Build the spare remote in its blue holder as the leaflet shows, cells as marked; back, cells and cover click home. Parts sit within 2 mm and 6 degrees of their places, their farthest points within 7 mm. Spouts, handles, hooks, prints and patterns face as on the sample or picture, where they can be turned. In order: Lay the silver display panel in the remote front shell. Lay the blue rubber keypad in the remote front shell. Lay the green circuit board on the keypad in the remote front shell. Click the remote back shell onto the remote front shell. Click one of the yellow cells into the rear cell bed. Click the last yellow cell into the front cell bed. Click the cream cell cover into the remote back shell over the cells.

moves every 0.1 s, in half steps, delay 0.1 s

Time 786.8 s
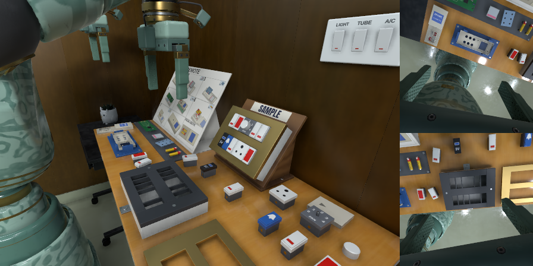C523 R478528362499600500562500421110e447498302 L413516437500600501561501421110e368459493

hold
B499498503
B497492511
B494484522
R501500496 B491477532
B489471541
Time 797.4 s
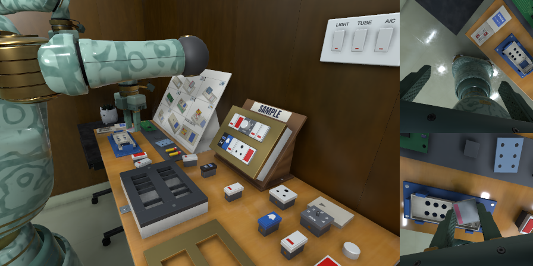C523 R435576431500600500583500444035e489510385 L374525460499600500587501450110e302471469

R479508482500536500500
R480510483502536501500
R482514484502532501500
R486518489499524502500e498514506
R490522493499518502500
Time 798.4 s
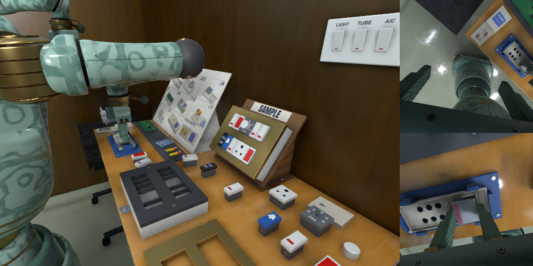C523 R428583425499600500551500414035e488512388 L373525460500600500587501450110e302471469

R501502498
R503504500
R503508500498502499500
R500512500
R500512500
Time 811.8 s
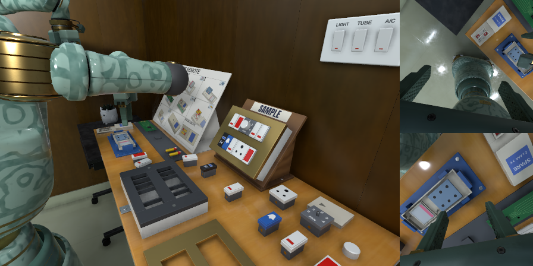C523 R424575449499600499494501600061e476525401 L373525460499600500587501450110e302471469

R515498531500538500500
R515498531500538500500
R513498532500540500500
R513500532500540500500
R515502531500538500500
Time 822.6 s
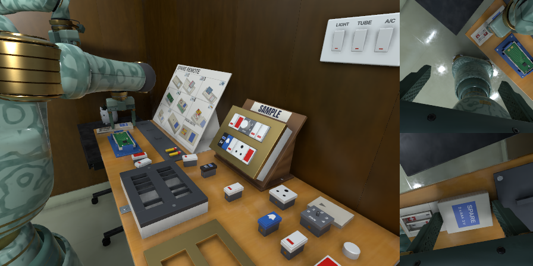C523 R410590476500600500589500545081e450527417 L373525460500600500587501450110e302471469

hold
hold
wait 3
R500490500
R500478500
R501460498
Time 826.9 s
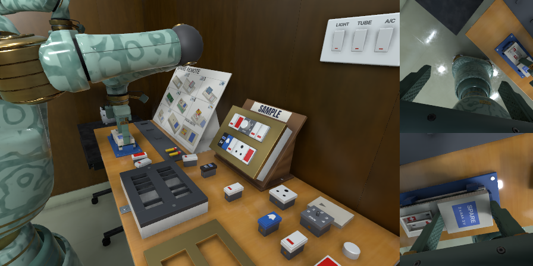C523 R428583425500600501551501414073e486504389 L373525460499600500587501450110e302471469

R500514500
R498516499
R498520499
R500522497
R500524497
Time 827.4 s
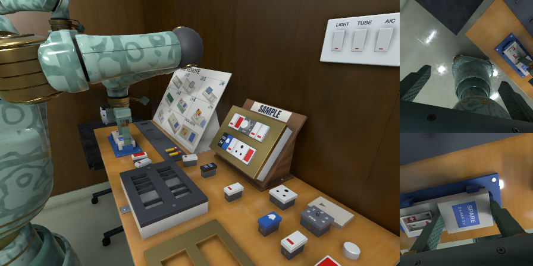C523 R428584425499600501550501414073e486505389 L373525460500600500587501450110e302471469

R498524499501500498500
hold
hold
hold
R500514497
R500506497500500500510
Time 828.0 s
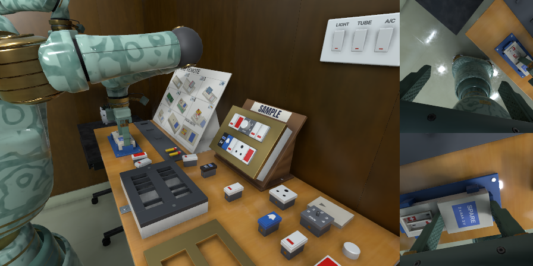C523 R428584425500600501550500414073e486505390 L373525460500600500587501450110e302471469

R498504499500500500507e505510496
R498502499
hold
hold
hold
R500494500
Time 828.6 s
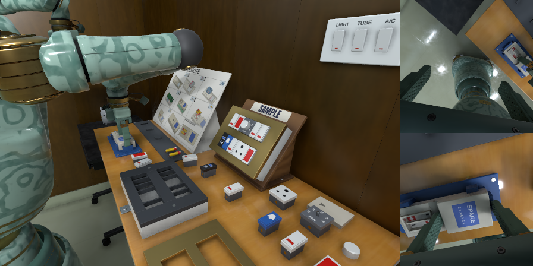C523 R428584425500600501550501414080e486506389 L373525460500600500587501450110e302471469

R504484498
R518470496
R534462491500500500460
R560464487500500500460
R582472481500500500460
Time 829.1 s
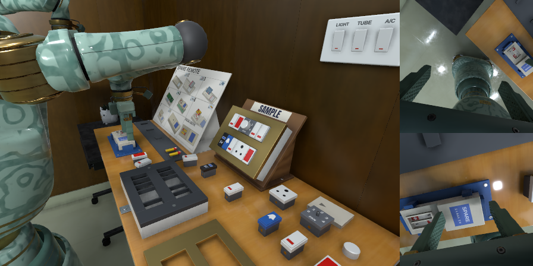C523 R433578424500600501550501414056e489502385 L373525460500600500587500450110e302471469

R595484479500500500480
R601496478
R602506476
R598516478
R580524482498502499500
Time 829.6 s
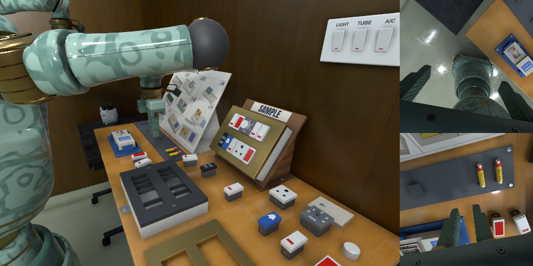C523 R457576419499600501550501414022e498504361 L373525460500600500587500450110e302471469

R560528487
R536522492
R515516496
hold
hold
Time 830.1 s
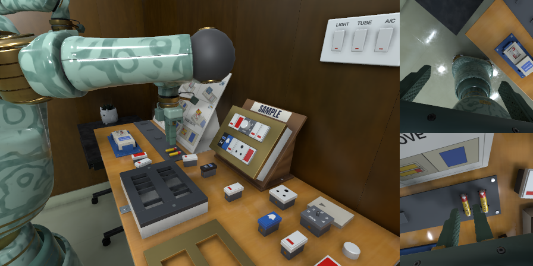C523 R471582416499600500550501413022e500508352 L373525460500600500587501450110e302471469

hold
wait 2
R498508499
R498518499498498499500
R498528499
R497532500
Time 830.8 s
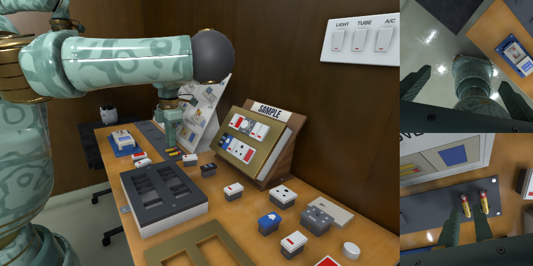C523 R471584416500600500550500414022e500509352 L373525460499600500587501450110e302471469

R499524502
R500514500
hold
hold
hold
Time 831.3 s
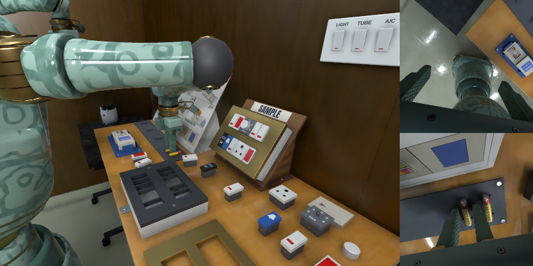C523 R471589416500600500551500414022e500512354 L374525460499600500587501450110e302471469

R498500499500500500486
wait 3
R500500500500500500497
hold
hold
R500492500
R500482500
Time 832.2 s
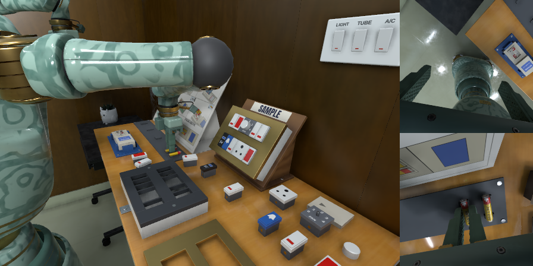C523 R470589416500600500551500414009e500512354 L373525460500600500587501450110e302471469

R498466499
R494454501500496500500
R486454505500488500500
R480462510500480500500
R471472516500474500500
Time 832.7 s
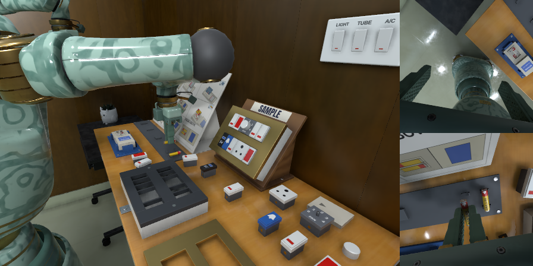C523 R469580416500600500554500416009e500508353 L374525460499600500587501450110e302471469

R463480520500468500500
R457486521500464500500
R457490521500464500500
R459492522500464500500
R459494522500464500500
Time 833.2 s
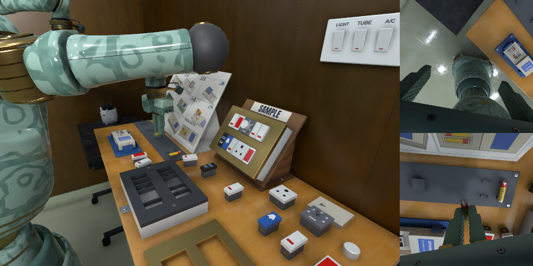C523 R461576421500600500574500433009e498505362 L373525460499600500587501450110e302471469

R457494521500464500500
R457494521500464500500
R457496521500462500500
R459498522502464501500
R459498522502464501500
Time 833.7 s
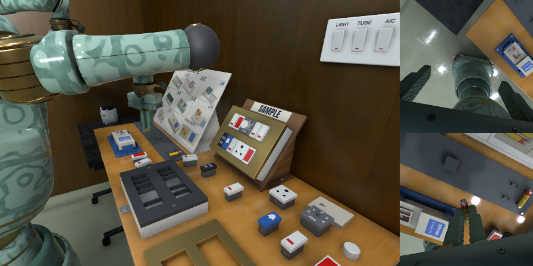C523 R448574427501600500594499465009e494505374 L373525460499600500587501450110e302471469

R457500521500464500500
R456500522500464500500
R456502522500464500500
R457504521500464500500
R460504520502464501500
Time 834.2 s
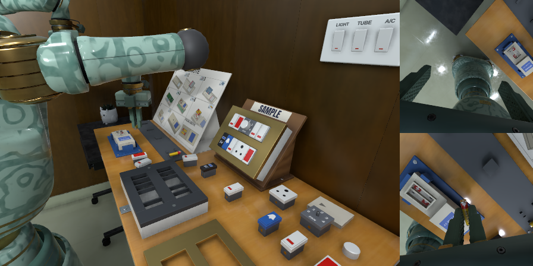C523 R437574434500600500600500499009e489507385 L373525460499600500587501450110e302471469

R460506520502464501500
R459508522501464498500
R457510521501464498500
R460510520502466501500
R466514515502470501500
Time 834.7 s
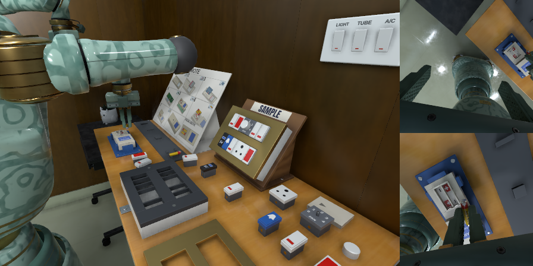C523 R426577440501600500595499533009e482510396 L373525460499600500587501450110e302471469

R473516513500476500500
R482514507500486500500
R492510504500492500500
hold
hold
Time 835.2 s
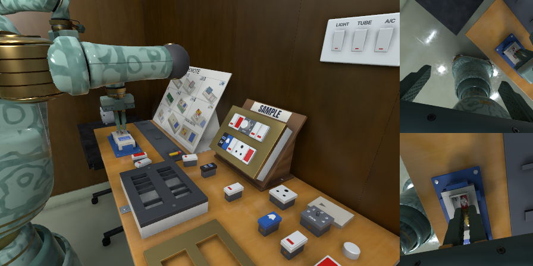C523 R420580443500600500587500550009e477514401 L373525460499600500587501450110e302471469

hold
R498502499
R500504500
R500508500
R500510500501502498500
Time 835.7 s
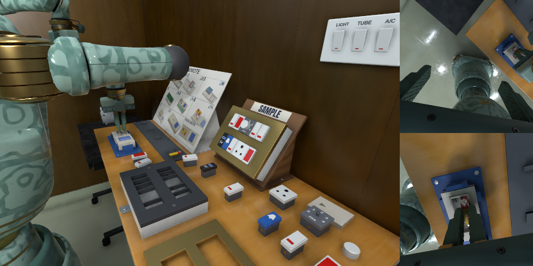C523 R420581443500600500586500550009e477515401 L373525460499600500587501450110e302471469

R500510500
R498506499500500500506
hold
R500498500
R500490500
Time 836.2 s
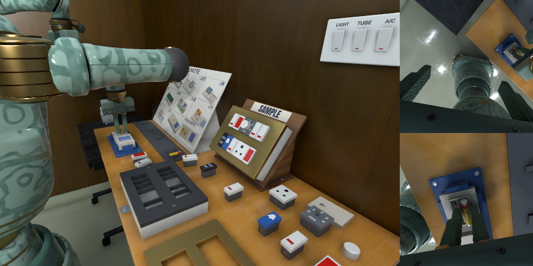C523 R420583443500600501587499550015e477516401 L373525460499600500587501450110e302471469

R498482499
R498486499
hold
hold
R500498500500500500485
hold
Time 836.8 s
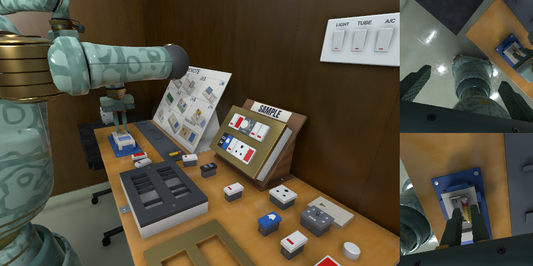C523 R420581443500600501587499550015e477514401 L373525460499600500587501450110e302471469

hold
hold
hold
R498504499
R498508499
R501512498
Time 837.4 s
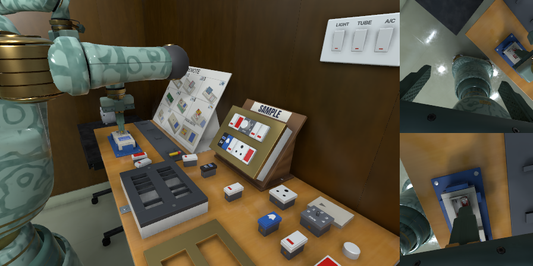C523 R419581443500600501587499550000e477515401 L373525460499600500587501450110e302471469

R501514498
R501516498
R500518500
R500514500
hold
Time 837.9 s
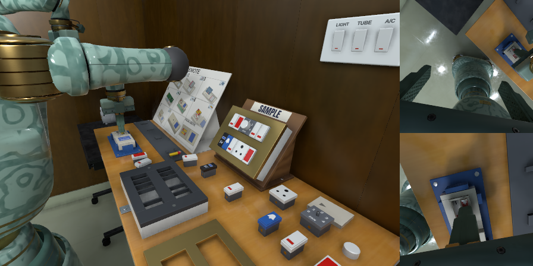C523 R419583443500600501587499550000e477516401 L373525460500600500587501450110e302471469

hold
R501506498
R505496496
R516480489
R531466478502500501540
R552464467500500500540
R571470455500500500540
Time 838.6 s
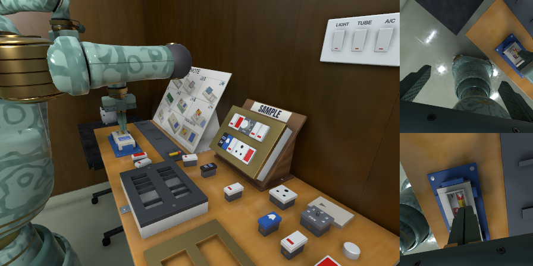C523 R423579441500600501587499550015e480513398 L373525460500600500587500450110e302471469

R581480451
R587486447
R589492444
R587498443
R589504444
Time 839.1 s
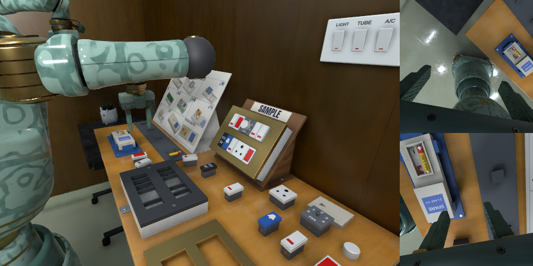C523 R444574428500600502587499550055e494510375 L373525460500600500587500450110e302471469

R589508444
R586514444
R581520448498500499500
R567524457
R550526470
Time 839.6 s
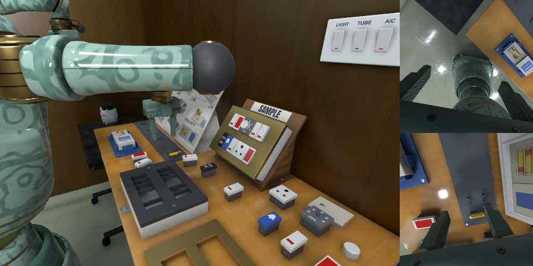C523 R467577413499600501587500550055e500514348 L374525460500600500587500450110e302471469

R530522483
R512514491
R502506497
hold
R500500500
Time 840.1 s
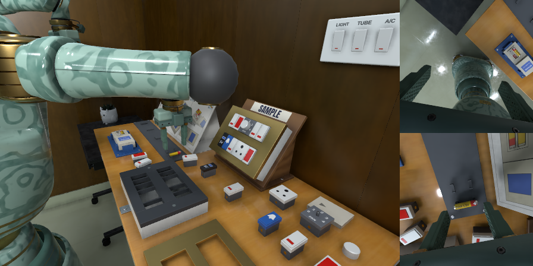C523 R475582409500600501587500550055e500516341 L374525460500600500587501450110e302471469

hold
hold
R498508499
R498516499498500499500
R497526500
R497530500
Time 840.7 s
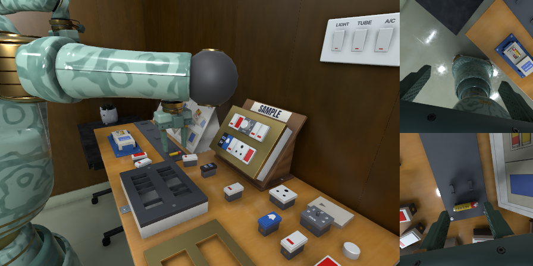C523 R475584409500600500587500550055e500517342 L373525460499600500587501450110e302471469

R500524500
R501514498
hold
R498500499
R498498499500500500485
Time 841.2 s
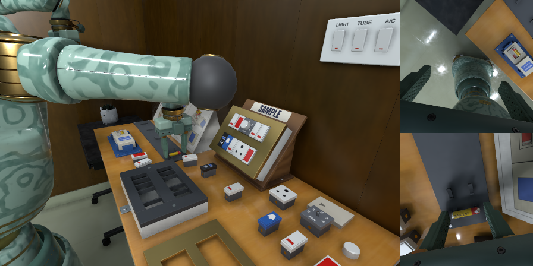C523 R475589409500600500587500550055e500519343 L374525460499600500587501450110e302471469

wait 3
R500500500500500500495
hold
hold
R498490499
R498478499
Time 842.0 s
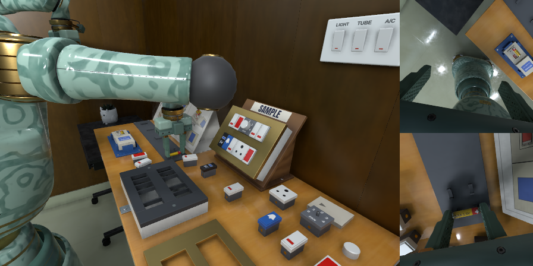C523 R475589409500600500587500550044e500519343 L374525460499600500587501450110e302471469

R496464502500502500500
R492454504500508500500
R481454508500516500500
R469462515500524500500
R458474523499530502500
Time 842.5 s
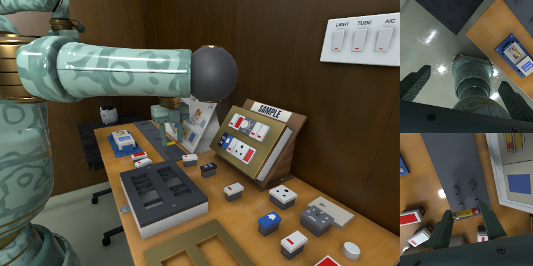C523 R472579410500600500591500542044e500515344 L374525460499600500587501450110e302471469

R453482527499536502500
R450486527500538500500
R450488527500540500500
R447492528502540501500
R447494528502538501500
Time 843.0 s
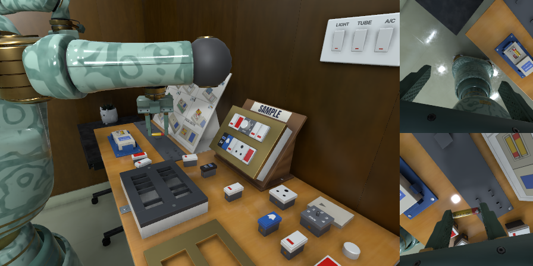C523 R459575417500600499600500509044e499511357 L373525460499600500587501450110e302471469

R450494527502538501500
R450494527500538500500
R447496528500538500500
R447498528502540501500
R448500526500540503500
